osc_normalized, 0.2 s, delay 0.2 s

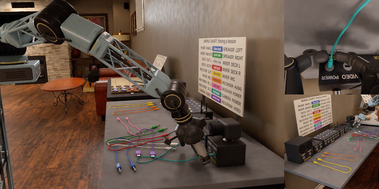R 759 -586 31, 42 4 -90, 11 99 10, 11, tips 0 -19 158, 30 125 156, 0 16 160, -30 125 156. Camera 284 -1398 469, 29 94 -20, 95 -30 -3

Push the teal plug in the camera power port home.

[-0.002, 0.008, -0.001, 0.000, 0.000, 0.000, 0.92, 0.000, 0.023, 0.001, 0.000, 0.000, 0.000, 0.000, -0.024, -0.004, 0.000, 0.000, 0.000]
